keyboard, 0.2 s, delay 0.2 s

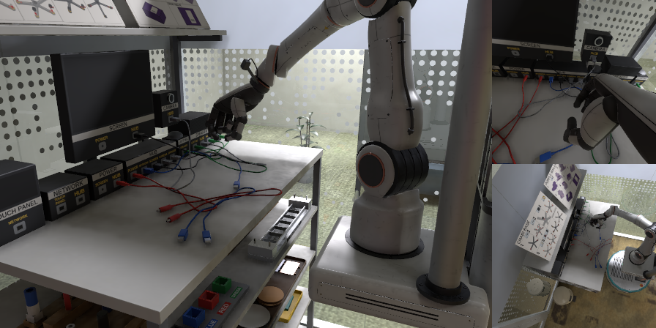R -76 304 1195, -23 90 -37, -73 9 68, 14, tips 24 42 155, 25 92 156, 9 62 105, -14 57 94, -30 55 84. Base. Camera 415, 0 30 95, 100 1 0

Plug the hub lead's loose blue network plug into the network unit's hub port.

> d10 f14 s14 q8 j1 x1
